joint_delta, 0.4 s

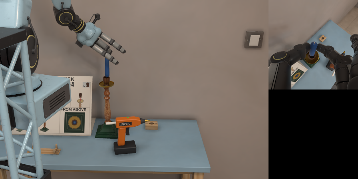R joints -15 27 -3 131 65 -30 62, 697 1 436, 61 -36 -71, -50 -86 0, 11, tips 0 -18 176, 30 97 176, 0 16 178, -30 99 175. Torso joints 713. Camera -658 -627 878, 87 31 -39, 34 -94 0

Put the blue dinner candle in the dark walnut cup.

R496504503505501492504489t500510496i500500500m500482493r500500500
